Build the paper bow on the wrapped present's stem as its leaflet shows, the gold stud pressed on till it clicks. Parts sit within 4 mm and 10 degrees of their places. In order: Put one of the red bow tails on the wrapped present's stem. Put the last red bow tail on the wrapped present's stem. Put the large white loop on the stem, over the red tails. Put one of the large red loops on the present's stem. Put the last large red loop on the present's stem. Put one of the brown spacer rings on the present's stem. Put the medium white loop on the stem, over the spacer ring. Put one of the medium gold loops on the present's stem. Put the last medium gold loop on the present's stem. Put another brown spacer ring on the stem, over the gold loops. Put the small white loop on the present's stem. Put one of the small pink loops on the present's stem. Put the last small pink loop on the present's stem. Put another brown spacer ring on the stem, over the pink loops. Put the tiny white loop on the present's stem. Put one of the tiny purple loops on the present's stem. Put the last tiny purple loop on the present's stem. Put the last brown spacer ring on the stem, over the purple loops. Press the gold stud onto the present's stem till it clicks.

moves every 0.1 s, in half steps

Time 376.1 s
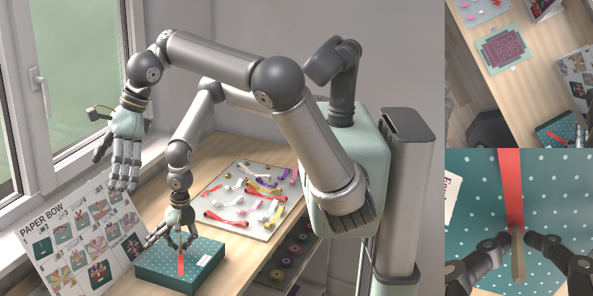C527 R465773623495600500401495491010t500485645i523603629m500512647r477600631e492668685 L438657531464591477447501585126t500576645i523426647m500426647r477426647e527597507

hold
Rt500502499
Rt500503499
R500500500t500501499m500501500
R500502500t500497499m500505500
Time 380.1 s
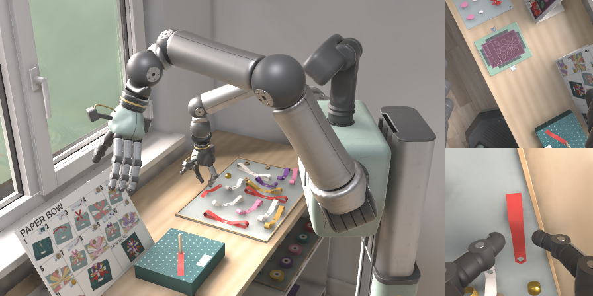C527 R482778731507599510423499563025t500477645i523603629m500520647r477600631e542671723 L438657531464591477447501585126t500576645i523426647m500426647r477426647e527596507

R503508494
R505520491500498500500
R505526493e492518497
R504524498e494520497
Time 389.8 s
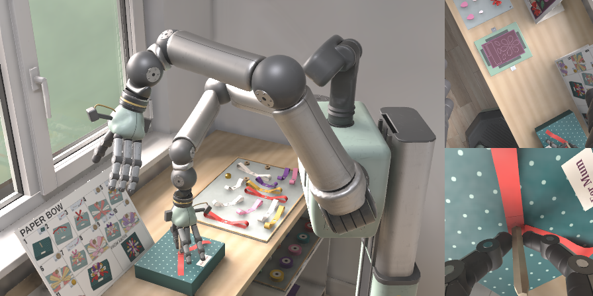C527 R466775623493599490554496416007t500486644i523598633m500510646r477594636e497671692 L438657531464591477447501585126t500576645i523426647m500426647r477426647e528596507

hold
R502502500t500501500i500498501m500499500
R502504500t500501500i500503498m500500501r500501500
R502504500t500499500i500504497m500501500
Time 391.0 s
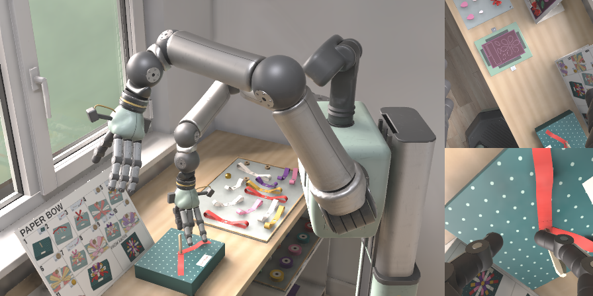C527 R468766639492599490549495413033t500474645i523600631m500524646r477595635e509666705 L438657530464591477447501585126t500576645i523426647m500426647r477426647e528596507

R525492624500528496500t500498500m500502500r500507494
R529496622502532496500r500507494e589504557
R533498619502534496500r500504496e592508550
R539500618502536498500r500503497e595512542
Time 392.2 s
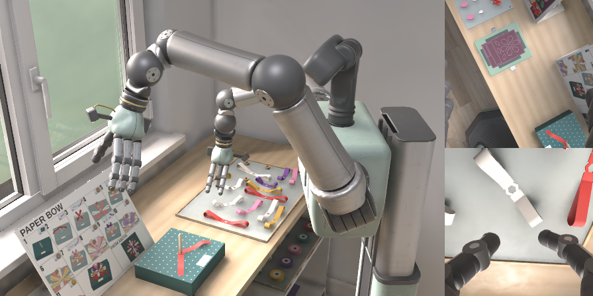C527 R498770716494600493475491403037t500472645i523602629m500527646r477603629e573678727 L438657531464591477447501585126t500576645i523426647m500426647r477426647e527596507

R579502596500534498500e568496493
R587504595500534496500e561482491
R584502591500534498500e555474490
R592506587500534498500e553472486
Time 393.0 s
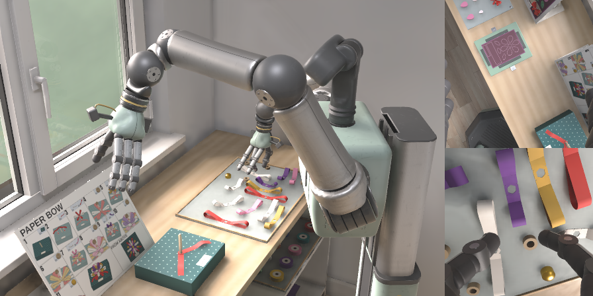C527 R535775753494600492436490424037t500472645i523602629m500527646r477603629e597672722 L439656531464590477447501585126t500576645i523426647m500426647r477426647e527597507

R543516526
R521512512500502500500
hold
hold
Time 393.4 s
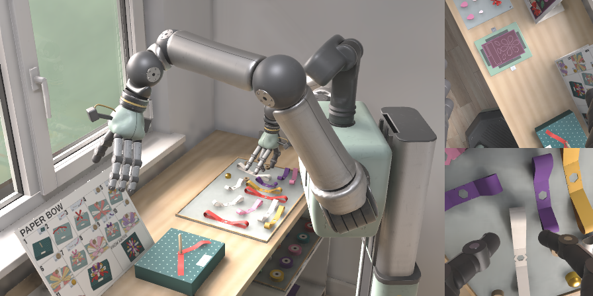C527 R541778757493599492434490425037t500472645i523602629m500527646r477603629e598672721 L438657531464591477447501585126t500576645i523426647m500426647r477426647e527597507

R502498498
hold
R504502496t500503500m500497500
R505512489t500505500m500496500
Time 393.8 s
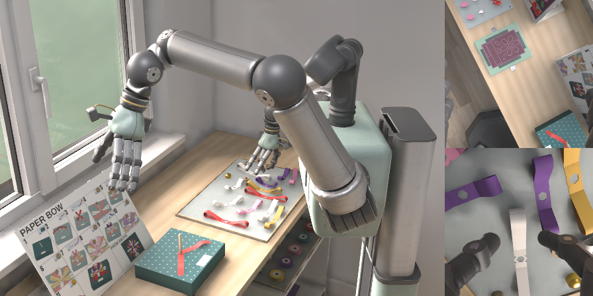C527 R541779756494600492434490425034t500473645i523602629m500525646r477603629e598672721 L438657531464590477447501585126t500576645i523426647m500426647r477426647e527597507

R507524487m500496500
R505534489t500504500m500496500
R501534494t500504500m500496500
R502524498t500504500m500496500e492516503
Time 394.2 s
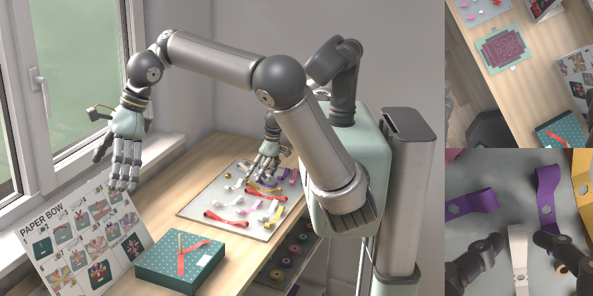C527 R542786755494600492434490425025t500478645i523602629m500521646r477603629e597673722 L438657531464590477447501585126t500576645i523426647m500426647r477426647e527597507

R502512498t500504500m500496500e498514500
R502504498t500504500m500496500e496502500
Rt500504500m500496500
Rt500504500m500496500
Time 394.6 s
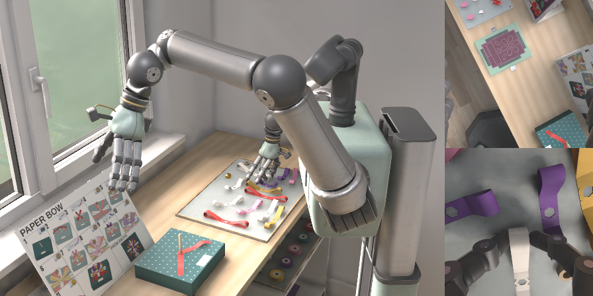C527 R542787755494600493434490425017t500482645i523602629m500517646r477603629e597674722 L438657531464591477447501585126t500576645i523426647m500426647r477426647e527597507

Rt500504500m500496500
Rt500504500m500496500
Rt500504500m500496500
Rt500504500m500496500
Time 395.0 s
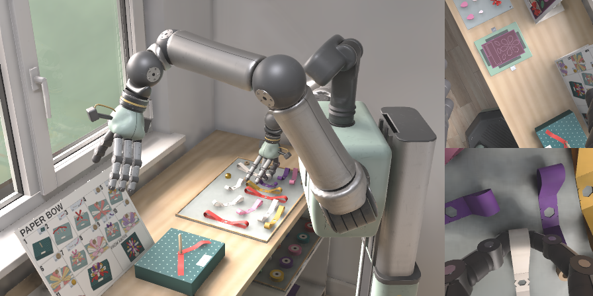C527 R542787755494600493434490425007t500487645i523602629m500512646r477603629e597674722 L438657531464590477447501585126t500576645i523426647m500426647r477426647e527597507

R502490498t500504500m500496500
R502476498t500504500m500495500
R487460491t500502500m500501500
R462446482500498500500t500503498i500499501m500494497r500499501
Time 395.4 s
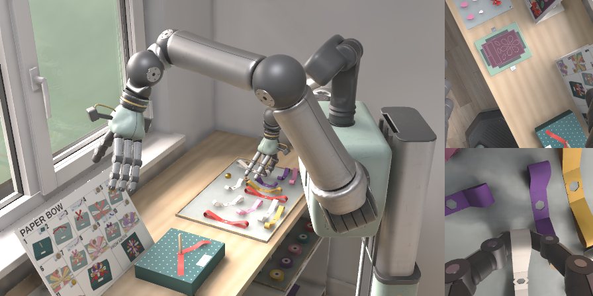C527 R540781754493599493434490425004t500489645i523602629m500511647r477603629e598673721 L439657531464590477447501585126t500576645i523426647m500426647r477426647e527597507

R432444467500490500500t500506497i500496504m500488494r500495504
R406452454500476500500t500509496i500494505m500483492r500494505e451504515
R397464443500462498500i500494505r500494505
R396472435500454498500i500494505r500494505
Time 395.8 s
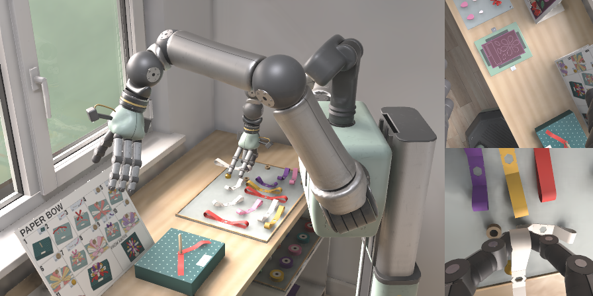C527 R519772743496600491452490413001t500491644i523596634m500509646r477597634e589673724 L438657531464591477447501585126t500576645i523426647m500426647r477426647e527597507

R399480424500448498500i500493505r500494505
R404486414500446500500r500493505
R409490405500444500500i500493504r500494504
R419494400500446500500i500493504
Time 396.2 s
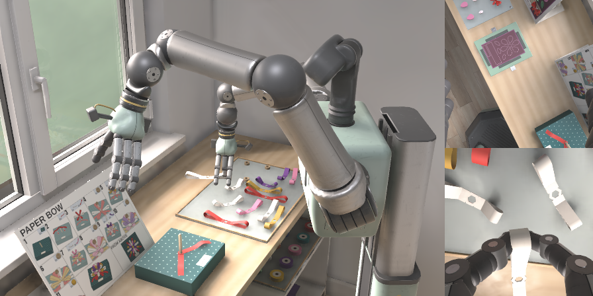C527 R499769725500600491491491401001t500491644i523588640m500509646r477589640e571673727 L438657531464590477447501585126t500576645i523426647m500426647r477426647e527596507

R426496393500446500500i500493504r500496502
R431494387502446500500i500493504r500496502
R441490386502448500500i500494503r500496502
R449482381500446500500r500495503
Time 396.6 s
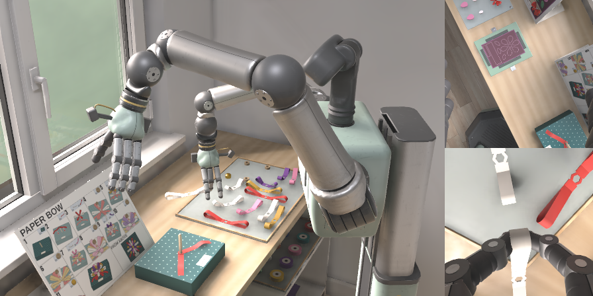C527 R484768701504600493531492405001t500491644i523581644m500509646r477585642e551675725 L438657531464590477447501585126t500576645i523426647m500426647r477426647e527596507

R459470382500446500500e415494479
R465456381500444500500i500497501r500496502e413476475
R473446382500446500500e414458469
R479442382500446500500e411444457
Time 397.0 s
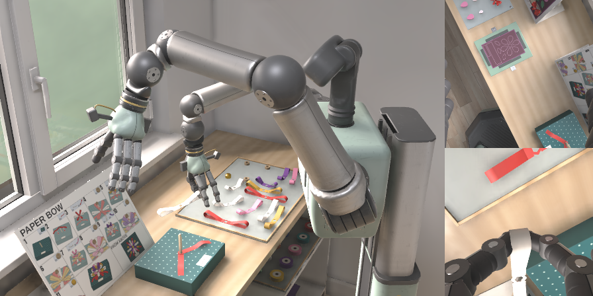C527 R478760679506600495563492423001t500491644i523578645m500509646r477580644e533670720 L438657531464591477447501585126t500576645i523426647m500426647r477426647e528597507

R483450379500446500500e408430446
R486468373500448500500r500499500e404424432
R493484378500458500500e412444427
R496494390498472500500e424474430
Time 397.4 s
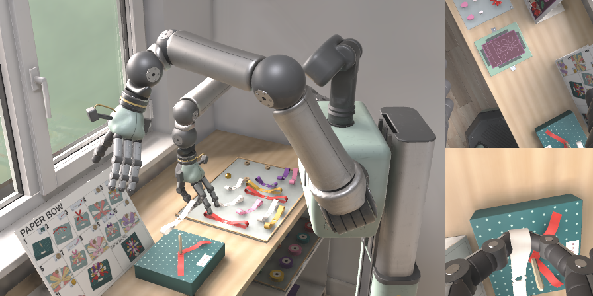C527 R474753653508600499587493451001t500491644i523577645m500509646r477579645e513656706 L438657530464590477447501585126t500576645i523426647m500426647r477426647e527596507

R501502413498484500500r500499500e444492446
R502508443
R503508472
hold
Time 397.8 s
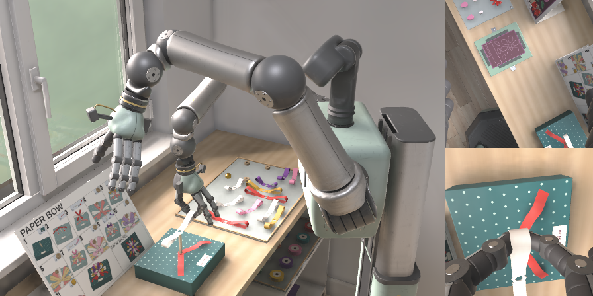C527 R474754639508600499590492457001t500491644i523577645m500509646r477578645e505655698 L438657531464590477447501585126t500576645i523426647m500426647r477426647e528596507

hold
hold
hold
R500504500492496499500
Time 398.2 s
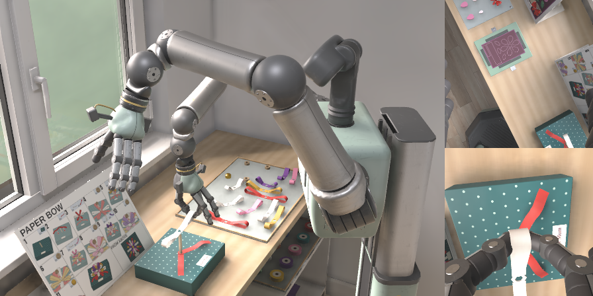C527 R474754639508600499590492457001t500491644i523577645m500509646r477578645e505655698 L438657531464590477447501585126t500576645i523426647m500426647r477426647e528596507

R498510504484494498500
R499512506482494498500
R499512506482494498500
R498512502
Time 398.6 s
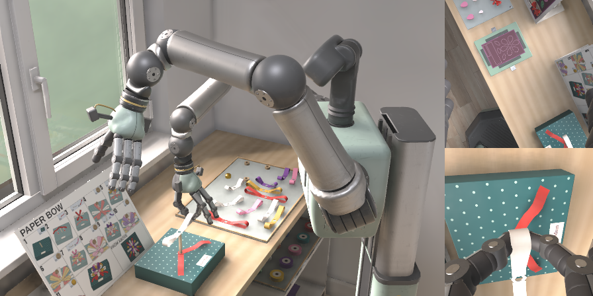C527 R473757640510599486592485462001t500491644i523577645m500509646r477578645e510659704 L438657531464591477447501585126t500576645i523426647m500426647r477426647e528596507

R502512500496498500500
R504512498
R502512498
R502510498
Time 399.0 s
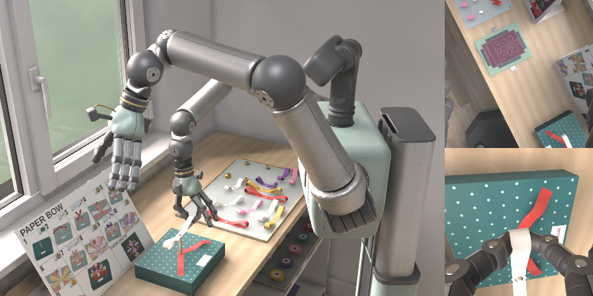C527 R473760640511598485592484464001t500491644i523577645m500509646r477578645e510661704 L438657530464591477447501585126t500576645i523426647m500426647r477426647e528596507

R502508500
R502504500
hold
hold
R502500498t500504499m500492497
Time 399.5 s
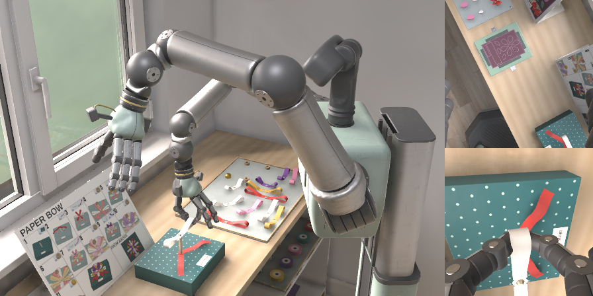C527 R473761640510598485592485464000t500491644i523577645m500509646r477578645e510661704 L438657531464591477447501585126t500576645i523426647m500426647r477426647e528596507

R502502498t500501500m500499500
R502512500t500499500m500501500
R502522500
R502538500t500498500m500501499
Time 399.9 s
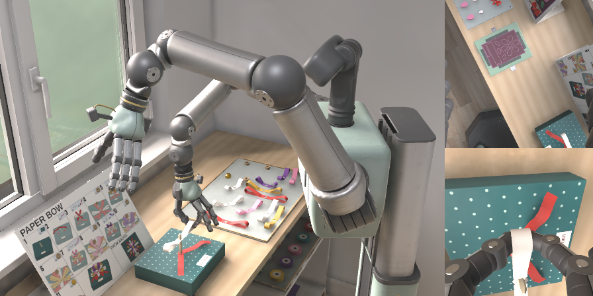C527 R473765640510598485592485464003t500490644i523577645m500511647r477578645e509663704 L438657531464590477447501585126t500576645i523426647m500426647r477426647e528596507

R502550498t500498500m500501499
R502552498t500494500i500502499m500505500r500502499
R502540498t500488500i500512494m500509500r500512494e487512489
R502510500t500486501i500517491m500511501r500517491e496500496
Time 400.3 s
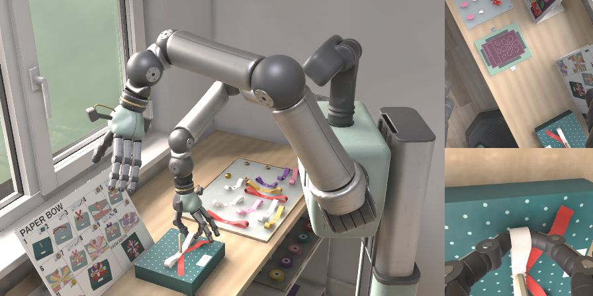C527 R473775640511598485592484464012t500485644i523580644m500515646r477581643e506667702 L438657531464591477447501585126t500576645i523426647m500426647r477426647e528596507

R502478504t500487501i500516490m500511500r500514492e504490502
R502456520500494500500i500513491r500513491
R503450542502484500500i500509493r500509493
R505466564504458502500i500506495r500507494
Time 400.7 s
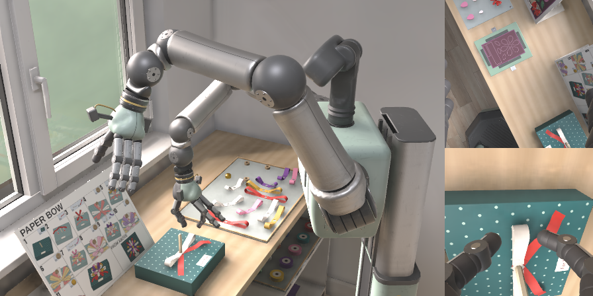C527 R473767647512598486595485472035t500473645i523600631m500526646r477600632e510663705 L439657531464590477447501585126t500576645i523426647m500426647r477426647e528596507

R505486580506434503500i500503497
R509498587506420503500
R515506587507418505500i500504497r500503497e517482510
R521512586505416506500e524490516
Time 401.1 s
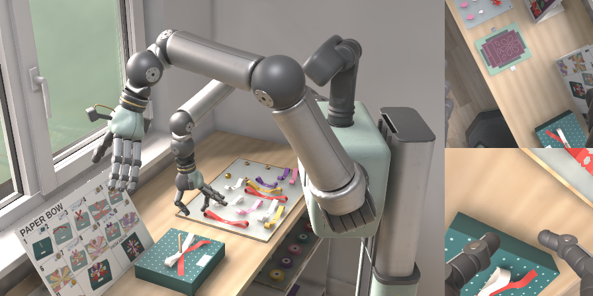C527 R475767667514599499594487531036t500473645i523601631m500526646r477600631e515660708 L438657531464591477447501585126t500576645i523426647m500426647r477426647e528596507

R525514582505418508500i500503497e537514528
R529520581505418508500i500501499e546524533
R533526579503420508500e558532538
R531528567503434508500e560534536
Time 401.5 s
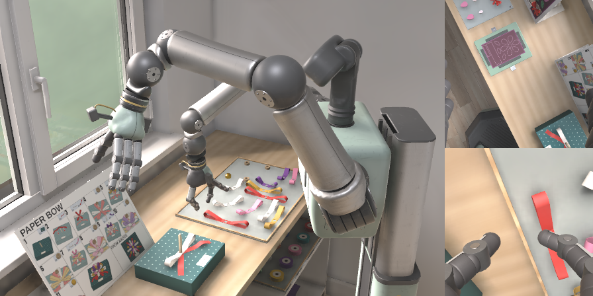C527 R481772685508599507561490579036t500473645i523603629m500526646r477600631e526664716 L438657531464591477447501585126t500576645i523426647m500426647r477426647e528596507

R530530557503448506500e553534528
R520526536502468504500e532526515
R512522519502486502500
R505510506
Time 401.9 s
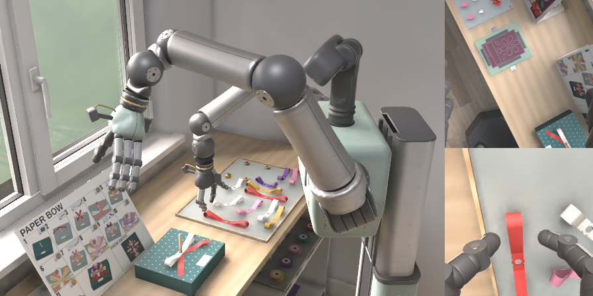C527 R485778692505599509544490589036t500473645i523603629m500526646r477600631e535670721 L439657531464591477447501585126t500576645i523426647m500426647r477426647e527596507

R502502500500500500500
hold
hold
R502506498t500502500m500499500r500502498
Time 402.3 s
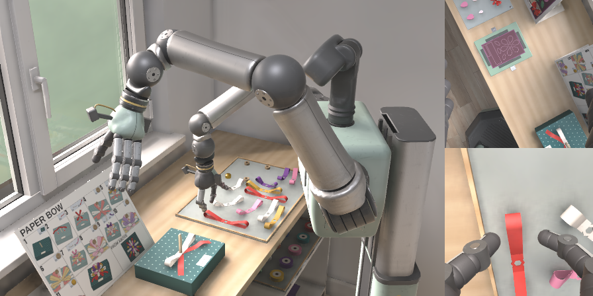C527 R485778692505599509544490589036t500473645i523603629m500526646r477600631e535670721 L438657531464591477447501585126t500576645i523426647m500426647r477426647e527596507

R500518498t500505500m500495500
R500528498e490518497
R500532498t500505500m500496500r500503497
R502526498t500505500m500496500
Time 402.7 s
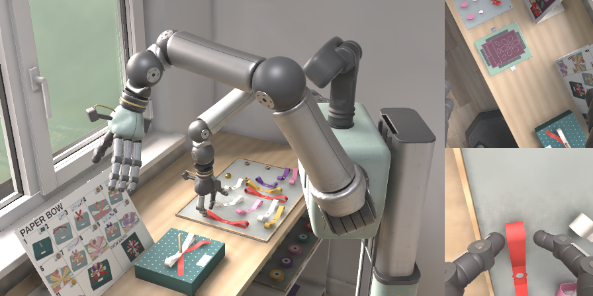C527 R485784692505599509544490589027t500477645i523603629m500522646r477599632e533673720 L438657531464591477447501585126t500576645i523426647m500426647r477426647e528597507

R502516498t500505500m500496500
R502508498t500505500m500496500
Rt500505500m500496500
Rt500505500m500496500
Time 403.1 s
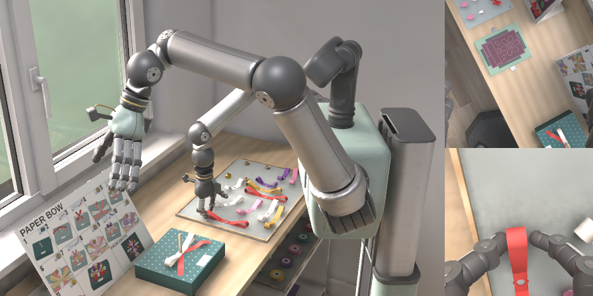C527 R485787692505599509544490589016t500483645i523603629m500517646r477599632e532673720 L438657531464590477447501585126t500576645i523426647m500426647r477426647e528597507

Rt500505500m500496500
Rt500505500m500496500
Rt500505500m500495500
Rt500505500
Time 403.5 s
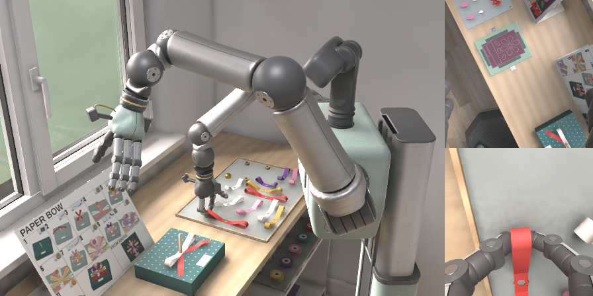C527 R485787692505599509544490589006t500488645i523603629m500512647r477599632e532673720 L438657531464590477447501585126t500576645i523426647m500426647r477426647e528597507

R502496498t500505500m500495500
R502486498t500505500m500498500
R502472496t500503498i500499501m500494497r500503497
R493452487500502500500t500506496i500495505m500488494r500500499e496480498
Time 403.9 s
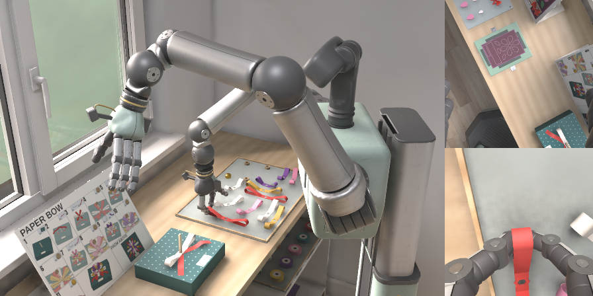C527 R484783691505599509544490589003t500491645i523602629m500512647r477599633e533673720 L438657531464590477447501585126t500576645i523426647m500426647r477426647e528597507

R479436472500504500500t500509495i500494505m500482491r500497503
R460432450500512500500i500494505m500483492r500495504
R446432429502522500500i500494505r500495504
R439436416502528500500i500494505r500495504
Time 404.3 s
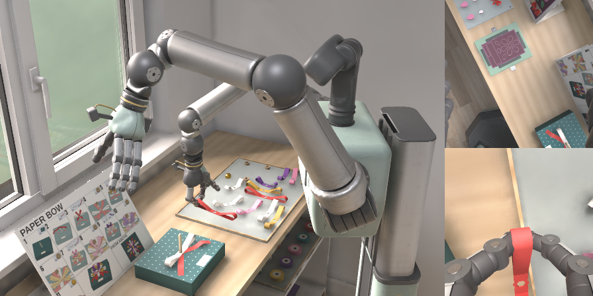C527 R474768679505599509555490583001t500492644i523596635m500511647r477593637e525667716 L438657531464590477447501585126t500576645i523426647m500426647r477426647e527596507

R442444412500528500500i500493505r500496503e420464444
R448448407500528500500e418450432
R451450405502528500500e422450426
R455454398500528500500i500496502r500499501e429452421
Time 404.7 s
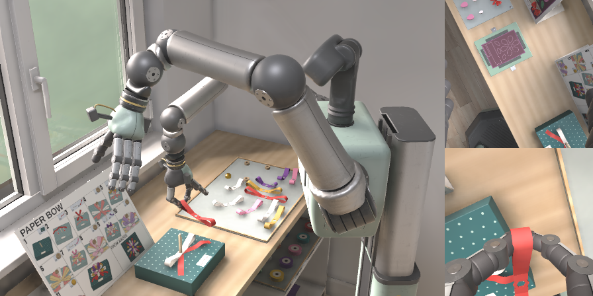C527 R463758659506599509571489569001t500492644i523589640m500511647r477590639e508658703 L438657531464590477447501585126t500576645i523426647m500426647r477426647e528596507

R459460396500528500500e435458417
R470472409502522500500i500495503
R479484420500516500500i500495503
R488498445500510500500
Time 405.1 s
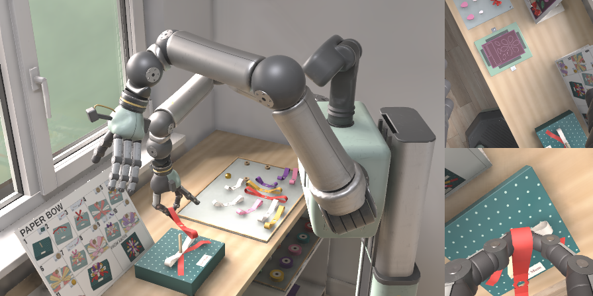C527 R456753640507599509581489557001t500492644i523583643m500511647r477589640e496652687 L438657530464591477447501585126t500576645i523426647m500426647r477426647e528596507

R495508472
R501508490
hold
hold
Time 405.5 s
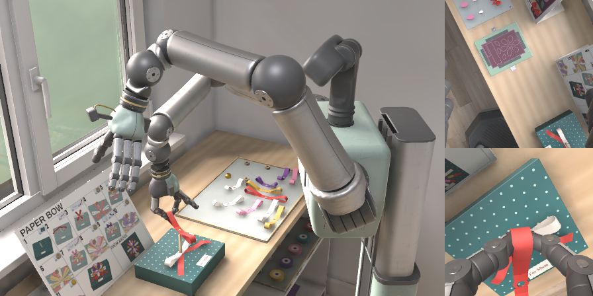C527 R456754638507599509582489557001t500492644i523582644m500511647r477589640e494653684 L438657531464590477447501585126t500576645i523426647m500426647r477426647e528596507

hold
hold
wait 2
R502498502
hold
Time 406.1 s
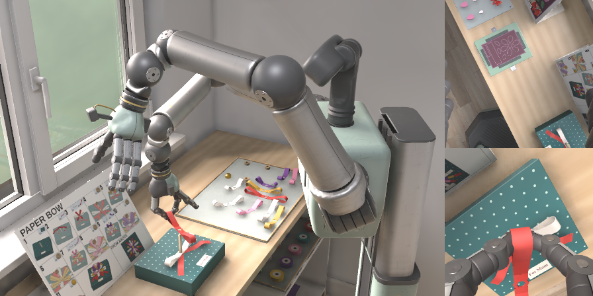C527 R456754639507599509582489557001t500492644i523582644m500511647r477589640e494653684 L438657530464591477447501585126t500576645i523426647m500426647r477426647e528596507

hold
hold
R500504496500498498500
R498510496501496494500
R498512496503496492500
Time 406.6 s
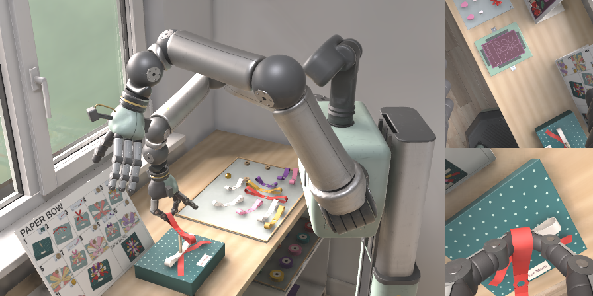C527 R455756638510599509580486558001t500492644i523582644m500511647r477589640e493654682 L438657531464590477447501585126t500576645i523426647m500426647r477426647e528596507

R500512496503496492500
R502512496
R502512498
R502512500
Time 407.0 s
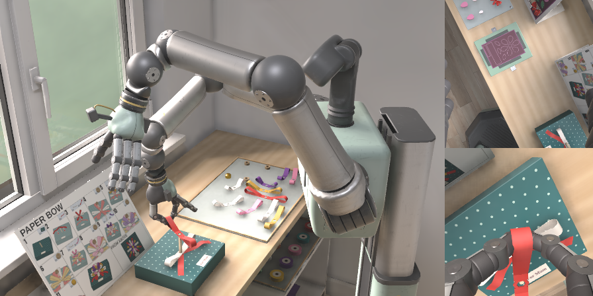C527 R455759638513599511579483559001t500492644i523582644m500511647r477589640e491655679 L438657530464591477447501585126t500576645i523426647m500426647r477426647e528596507

R502512502
R502510500
R502508500
R502504500
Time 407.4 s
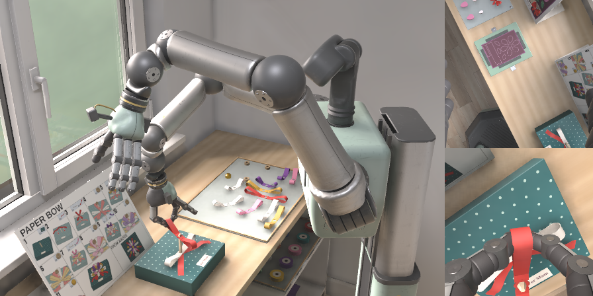C527 R455761638513599511579483559001t500492644i523582644m500511646r477589640e491657679 L438657530464591477447501585126t500576645i523426647m500426647r477426647e528596507

hold
hold
R502500498t500506497i500502499m500487494r500501499
R502504498t500495500i500510494m500498498r500506495
R502512500t500484501i500515490m500511500r500507495
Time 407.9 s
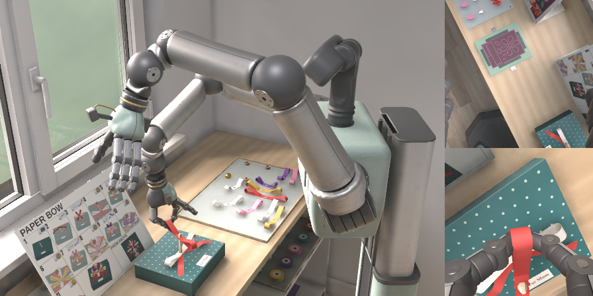C527 R455762638513599511579483559002t500491643i523587641m500510646r477591638e490657679 L438657530464591477447501585126t500576645i523426647m500426647r477426647e528596507

R502520500t500480501i500513491m500515500r500510492
R502536500t500481501i500510492m500516501r500509492
R502550500t500490500i500508493m500509500r500504496
R502550500t500496500i500506495m500503500r500507494
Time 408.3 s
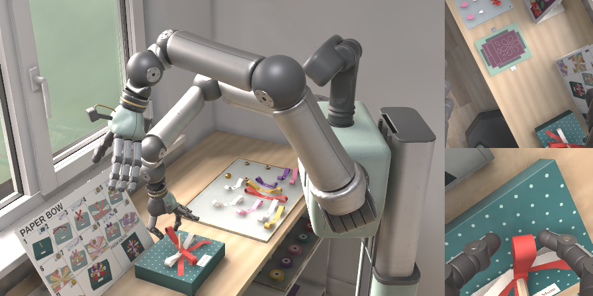C527 R455771638513599511579483559036t500472645i523600631m500526646r477597634e489662678 L438657530464591477447501585126t500576645i523426647m500426647r477426647e528596507

R502536498
R504508498r500504496
R503476506500500500500r500502498e502482500
R508458533500504500500
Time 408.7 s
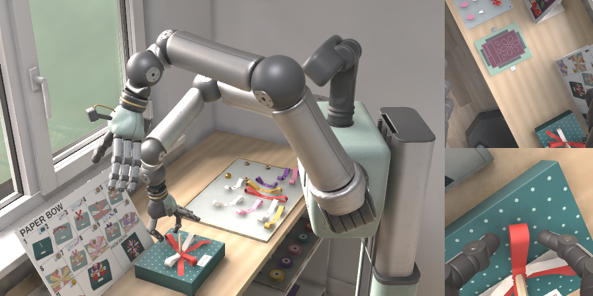C527 R455772638513599511579483559036t500472645i523603629m500526646r477602630e489663677 L438657530464591477447501585126t500576645i523426647m500426647r477426647e528596507

R515456567500510500500
R527468598500532500500
R539482618500554500500
R551494619498570502500
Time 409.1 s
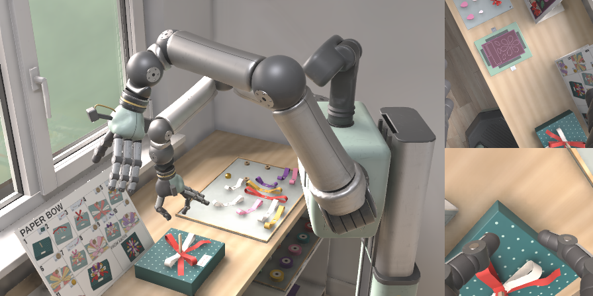C527 R461766661515599506593484533036t500472645i523603629m500526646r477603629e500660694 L438657531464591477447501585126t500576645i523426647m500426647r477426647e528596507

R563496618500584502500e597512600
R574500611500588500500
R583502602500586500500
R595506594502586500500
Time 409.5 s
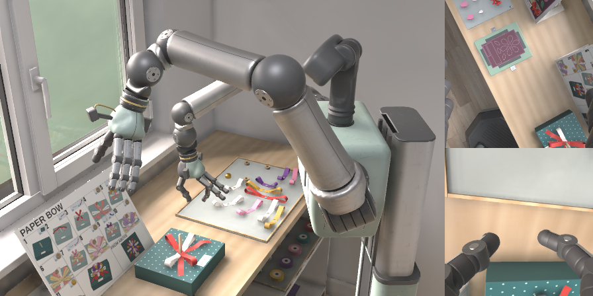C527 R475766682514599497596485477036t500472645i523603629m500526646r477603629e525664716 L438657531464591477447501585126t500576645i523426647m500426647r477426647e528596507

R602506586502586502500
R609508579502588502500
R612508568502586500500
R617510560502586500500
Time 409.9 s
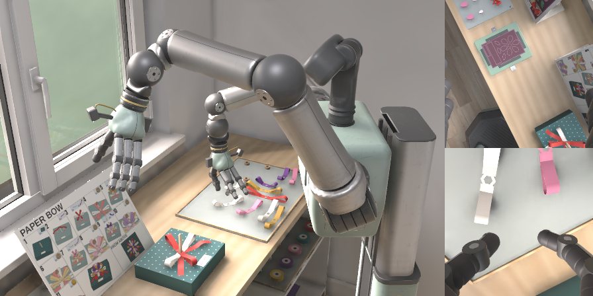C527 R501769701507599490556487418036t500472645i523603629m500526646r477603629e559674726 L439657531464591477447501585126t500576645i523426647m500426647r477426647e527596507

R623512555502588500500e663526496
R624512549502586500500e651494482
R626510545504584498500e638464471
R625512539504582500500e630456456
